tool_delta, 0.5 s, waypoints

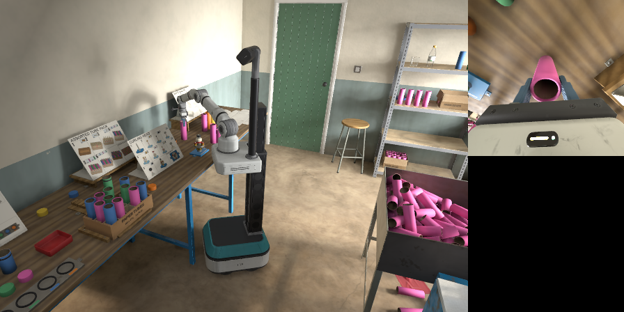R -444 908 2540, 0 100 0, -36 0 93, 53. Base. Camera 1057, 1 43 90, 100 -1 0

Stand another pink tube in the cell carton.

R501500481500500500498 B500500500
